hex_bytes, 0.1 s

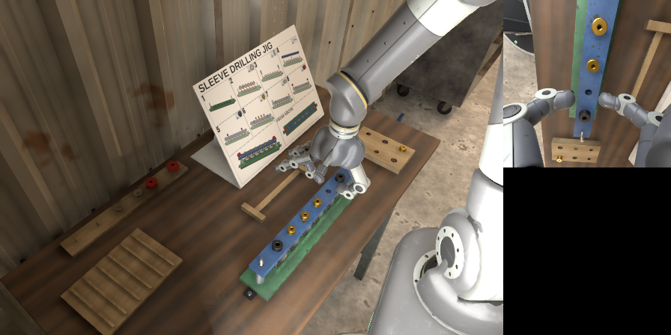R 195 703 622, 0 100 1, -82 -1 57, 31, tips 0 -29 158, 30 125 157, 0 26 160, -30 125 157. Base. Camera 816, 1 72 70, 100 -2 0

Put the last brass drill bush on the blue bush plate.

6D27CC7E780C7FE8BECB6800800800800800800800800800800800800800800800
